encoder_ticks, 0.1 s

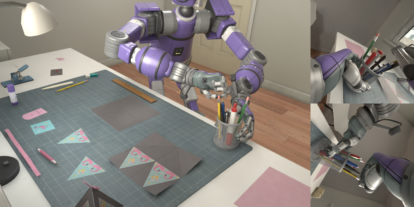R joints 125 39 -102 95 148 37 -142, 751 -85 166, 98 -21 0, 20 97 15, 0, tips 18 39 107, 19 51 108, 6 45 63, -10 43 56. L joints 100 18 -69 67 13 -24 128, 773 -48 55, 40 -85 -34, -90 -43 0, 73, tips 15 -5 125, 21 -93 126, 4 -93 125, -13 -92 121. Torso joints 237. Camera 1453 -457 559, -85 20 -48, 22 98 1
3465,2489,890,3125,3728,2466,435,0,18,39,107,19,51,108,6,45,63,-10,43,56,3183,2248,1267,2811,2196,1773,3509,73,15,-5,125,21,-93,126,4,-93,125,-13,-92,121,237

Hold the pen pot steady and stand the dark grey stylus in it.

3465,2489,889,3125,3729,2465,435,0,18,40,106,20,48,106,6,45,63,-10,43,56,3183,2248,1266,2811,2198,1773,3509,59,15,-16,125,21,-90,127,4,-87,125,-12,-90,121,237
